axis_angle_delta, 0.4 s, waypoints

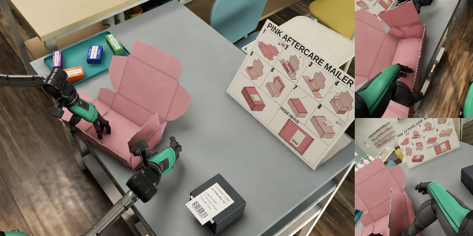R 674 -165 921, 14 86 -48, 95 -25 -17, 96, tips 11 -18 120, 22 110 121, 4 111 123, -12 111 120, -28 109 99. L 538 54 855, -30 10 -95, -80 51 31, 80, tips 21 -24 125, 21 -106 124, 0 -132 117, -12 -107 122, -28 -104 102. Base. Camera 324 -758 1895, 38 51 -78, 80 -60 0

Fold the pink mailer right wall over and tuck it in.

right position: 2.3 0.0 -0.3; rotation: 0.10 0.57 -0.81 6.1; thumb: 0.6 0.3 0.2; index: -0.1 0.0 0.0; middle: 0.0 0.0 0.0; little: 0.0 0.1 -0.1
left position: -0.4 0.2 -1.1; rotation: 0.33 0.93 -0.16 3.7; gripper: 6.7; thumb: -0.1 -0.1 0.0; index: 0.0 0.0 0.0; middle: 0.3 0.9 0.5; ring: 0.0 0.0 0.0
